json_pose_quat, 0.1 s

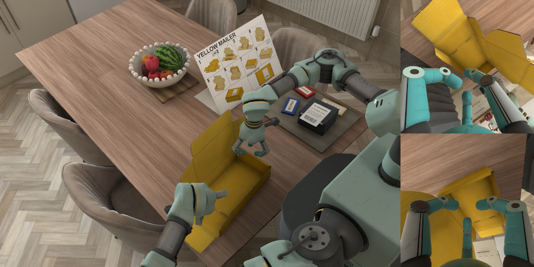R 467 -44 139, 3 4 -100, -66 75 1, 36, tips 0 -25 133, 22 13 133, -23 13 133. L 403 220 194, 29 -40 -87, 95 9 28, 9, tips 0 0 146, 16 -9 109, -16 -10 108. Base. Camera -47 526 1127, 54 -38 -75, -66 -75 -9
{"right": {"position": [0.467, -0.044, 0.139], "rotation": [0.024, -0.351, 0.936, 0.014], "gripper": 0.036, "thumb": [0.000, -0.025, 0.133], "index": [0.022, 0.013, 0.133], "middle": [-0.023, 0.013, 0.133]}, "left": {"position": [0.403, 0.220, 0.194], "rotation": [0.255, 0.674, 0.692, -0.043], "gripper": 0.009, "thumb": [0.000, 0.000, 0.146], "index": [0.016, -0.009, 0.109], "middle": [-0.016, -0.010, 0.108]}, "base": [0.000, 0.000, 0.000]}

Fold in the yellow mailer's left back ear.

{"right": {"gripper": 0.019, "thumb": [0.000, 0.016, 0.139], "index": [0.017, 0.013, 0.153], "middle": [-0.017, 0.009, 0.153]}, "left": {"gripper": 0.010, "thumb": [0.000, 0.000, 0.147], "index": [0.016, -0.009, 0.108]}}
